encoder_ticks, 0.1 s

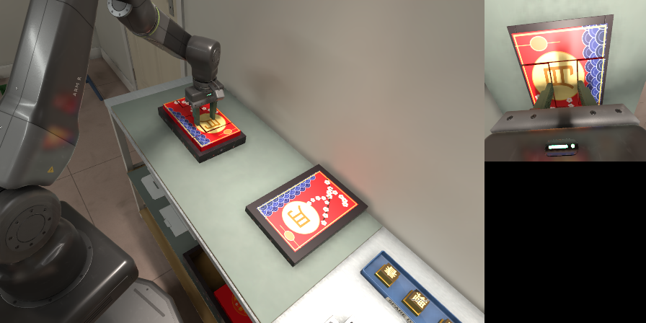R joints -13 53 76 0 52 122, 623 67 72, 0 0 -100, -95 32 0, 48. Torso joints 480. Camera 54 -410 668, 60 33 -73, 57 -82 9
1897,2649,2909,2050,2635,3432,48,480

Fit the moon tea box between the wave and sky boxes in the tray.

1897,2650,2911,2050,2631,3431,63,479
